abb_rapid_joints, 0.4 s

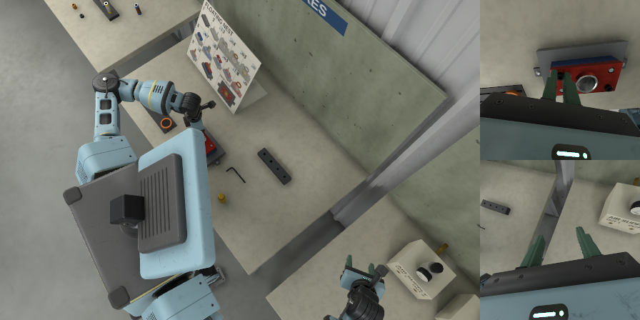R joints 71 72 -38 97 -86 72 -17, 530 -415 276, 52 38 -76, 59 -81 0, 58. L joints 72 75 -71 122 -103 85 33, 360 363 76, 0 0 -100, -23 -97 0, 12. Torso joints 491. Base. Camera 209 -311 1390, 16 33 -93, 85 -53 -4
T_ROB_R: MoveAbsJ [70.7,72.0,-37.8,97.3,-86.1,72.4,-16.5], vmax, fine, tool0;
T_ROB_R: g_MoveTo 57.9;
T_ROB_L: MoveAbsJ [71.8,74.6,-70.6,121.9,-102.8,84.5,33.0], vmax, fine, tool0;
T_ROB_L: g_MoveTo 12.1;
Set_torso [491.4];
Set_base [0.0,0.0,0.0];

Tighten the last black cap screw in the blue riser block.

T_ROB_R: MoveAbsJ [70.6,71.9,-37.8,97.2,-86.2,72.4,-16.6], vmax, fine, tool0;
T_ROB_L: MoveAbsJ [72.7,74.6,-71.8,121.8,-102.8,83.7,-16.9], vmax, fine, tool0;
T_ROB_L: g_MoveTo 0.4;
Set_base [0.0,0.2,0.0];
